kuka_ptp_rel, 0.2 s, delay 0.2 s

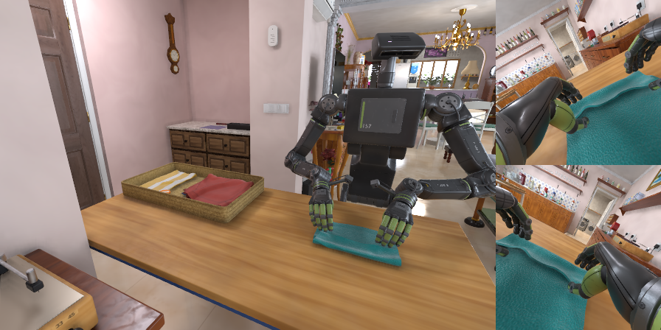R joints 10 28 -34 107 -7 -38 52, 521 -110 841, 46 28 -84, 87 4 49, 40, tips 15 19 124, 21 74 125, 4 74 125, -12 75 122, -28 77 109. L joints 27 29 -61 104 -20 -49 80, 522 43 839, 47 -27 -84, -87 4 -49, 40, tips 15 -19 124, 21 -74 126, 4 -74 125, -12 -75 121, -28 -77 109. Torso joints 445. Base. Camera 1284 -21 1295, -85 -44 -31, -46 89 -1

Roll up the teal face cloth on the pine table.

R: PTP_REL {A1 1.56, A2 0.53, A3 -0.86, A4 -0.30, A5 2.37, A6 -1.82, A7 -0.48}
R: GRIP(40.4)
L: PTP_REL {A1 2.50, A2 0.56, A3 -1.23, A4 -0.28, A5 4.58, A6 -1.07, A7 -0.67}
L: GRIP(39.7)
